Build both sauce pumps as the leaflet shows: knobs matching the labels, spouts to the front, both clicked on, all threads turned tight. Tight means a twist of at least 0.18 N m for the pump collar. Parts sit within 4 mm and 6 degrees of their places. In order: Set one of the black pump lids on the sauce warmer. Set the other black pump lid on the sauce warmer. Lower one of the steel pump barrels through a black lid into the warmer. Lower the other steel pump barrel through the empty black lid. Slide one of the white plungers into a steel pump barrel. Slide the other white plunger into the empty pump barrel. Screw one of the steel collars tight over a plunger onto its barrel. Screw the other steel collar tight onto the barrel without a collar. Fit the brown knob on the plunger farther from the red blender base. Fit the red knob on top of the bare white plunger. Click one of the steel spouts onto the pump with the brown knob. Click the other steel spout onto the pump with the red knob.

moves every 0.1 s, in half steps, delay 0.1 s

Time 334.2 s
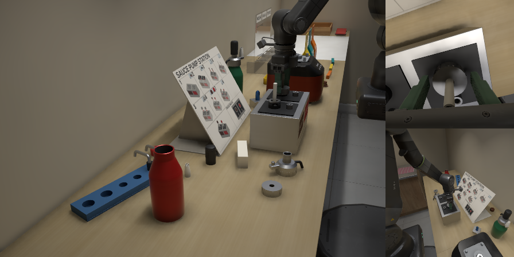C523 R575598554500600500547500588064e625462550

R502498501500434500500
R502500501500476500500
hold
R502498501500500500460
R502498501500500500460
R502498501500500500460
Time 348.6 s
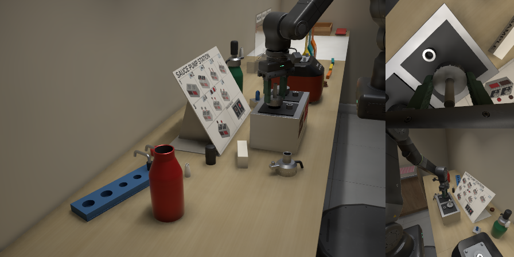C523 R562597524500600500409500458051e621468535

R502502501499612502500
R502502501499612502500
R502502501499612502500
R502502501499604502513
R502502501500566500500
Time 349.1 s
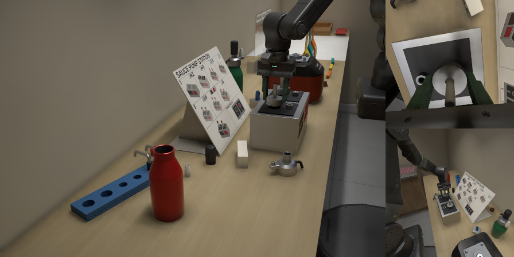C523 R562597524500600500416500555051e621468535

R502502501500526500500
hold
hold
R502498501
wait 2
R502498501500454500500
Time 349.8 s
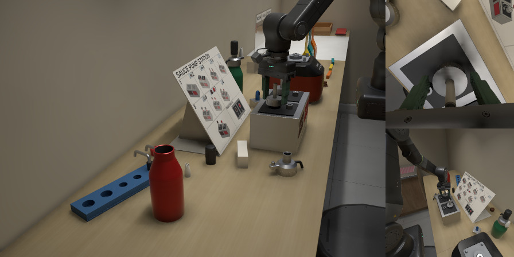C523 R562598523500600500436500577064e621468535

R502498501500408500500
R502498501499388502500
R502498501499386502500
R502498501500386500500
R502498501500388500500
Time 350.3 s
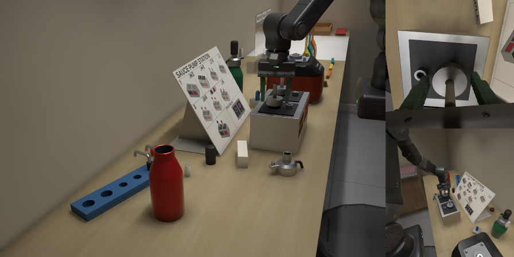C523 R562597523500600500401500513064e621468535

R502498501500388500500
R503498504500386500500
R504498502502386501500
R502498501500388500500
R502498501500388500500
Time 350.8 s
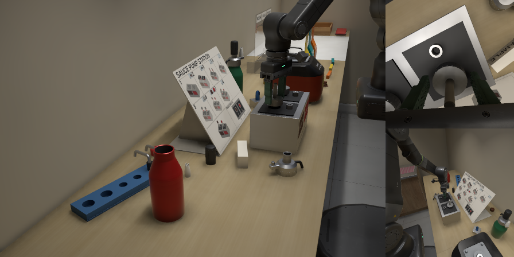C523 R562597523500600500439500421064e621468535

R501500503500388500500
R502500501500386500500
R502498501500386500500
R502498501500386500500
R502498501500388500500
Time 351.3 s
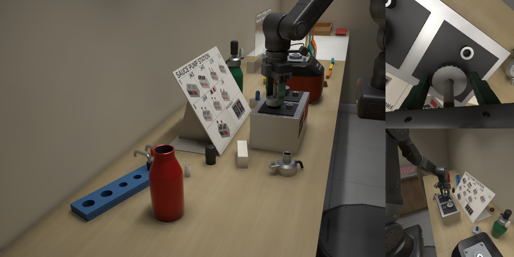C523 R562597523500600500546500411064e621468535

R502498501500388500500
R502498501499386502500
R502498501499386502500
R504498502502388501500
R502498501502388501500
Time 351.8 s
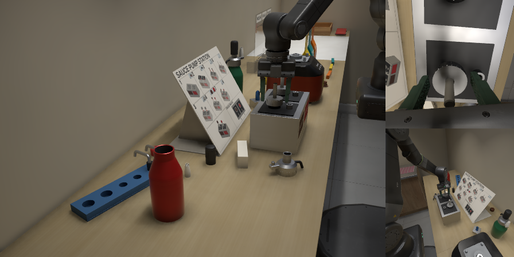C523 R562597523500600500600500495064e621468535

R502498501500386500500
R502498501500386500500
R504500502500388500500
R502500501500388500500
R501498503500386500500
